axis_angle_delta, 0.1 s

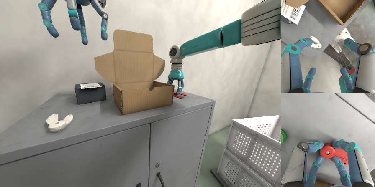R 612 -374 917, -2 0 -100, -99 12 2, 31, tips 0 -23 123, 23 0 124, 0 21 124, -23 0 124. L 456 33 1134, -3 -3 -100, 9 -100 3, 89, tips 0 51 123, 51 0 123, 0 -51 123, -51 0 123. Base. Head -17 15. Camera 166 -28 1054, 92 -29 -27, -30 -95 0

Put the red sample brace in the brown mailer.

right position: 0.0 0.0 0.0; gripper: 1.4; thumb: 0.0 1.0 -0.3; index: -1.5 0.0 -0.6; middle: 0.0 -1.2 -0.5; ring: 1.5 0.0 -0.5
left position: 0.0 0.0 0.0; gripper: 9.0; thumb: 0.0 0.0 0.0; index: 0.0 0.0 0.0; middle: 0.0 0.0 0.0; ring: 0.0 0.0 0.0
